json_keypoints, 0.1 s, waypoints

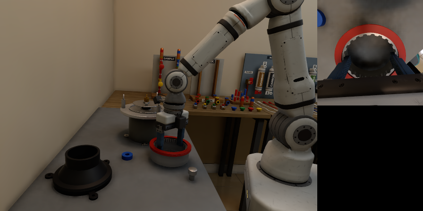R 435 121 870, 0 0 -100, -45 -89 0, 87. Camera 269 748 1175, 32 -91 -25, -94 -34 6
{"arm": {"points": [434.9, 121.0, 989.6, 459.0, 169.2, 869.8, 411.3, 73.8, 869.4]}}

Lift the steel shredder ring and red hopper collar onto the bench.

{"arm": {"points": [434.6, 120.3, 980.4, 461.6, 174.5, 860.6, 407.9, 66.9, 860.2]}}
